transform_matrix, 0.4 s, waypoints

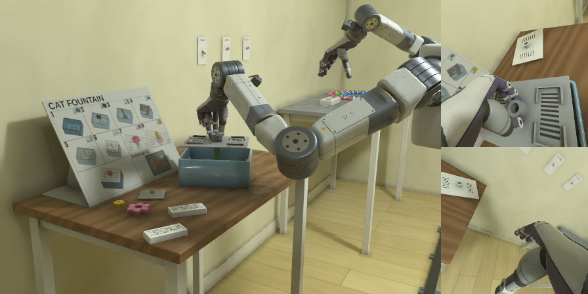R 530 -137 299, 0 0 -100, 100 0 0, 96, tips 15 -12 123, 21 106 124, 4 106 125, -13 107 122, -28 104 102. L 581 402 140, 0 -2 -100, -96 30 -1, 25, tips 14 -27 124, 24 -67 125, 6 -66 125, -10 -43 56, -22 -42 51. Base. Camera -389 1300 434, 71 -67 -24, -68 -73 0
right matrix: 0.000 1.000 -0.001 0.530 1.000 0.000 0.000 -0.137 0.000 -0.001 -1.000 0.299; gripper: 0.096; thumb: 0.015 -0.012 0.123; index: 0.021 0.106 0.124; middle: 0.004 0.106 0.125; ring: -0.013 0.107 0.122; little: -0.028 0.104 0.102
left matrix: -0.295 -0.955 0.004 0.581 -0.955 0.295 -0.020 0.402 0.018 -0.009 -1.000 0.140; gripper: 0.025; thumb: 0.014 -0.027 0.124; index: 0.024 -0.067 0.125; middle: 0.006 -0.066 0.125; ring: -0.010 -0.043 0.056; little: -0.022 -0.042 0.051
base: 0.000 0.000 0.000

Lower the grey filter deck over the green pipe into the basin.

right matrix: 0.000 1.000 0.000 0.530 1.000 0.000 0.000 -0.137 0.000 0.000 -1.000 0.299
left matrix: -0.296 -0.954 0.047 0.582 -0.955 0.295 -0.029 0.401 0.014 -0.053 -0.999 0.110; gripper: 0.010; thumb: 0.017 -0.046 0.119; index: 0.022 -0.055 0.122; middle: 0.006 -0.058 0.122; little: -0.021 -0.041 0.051
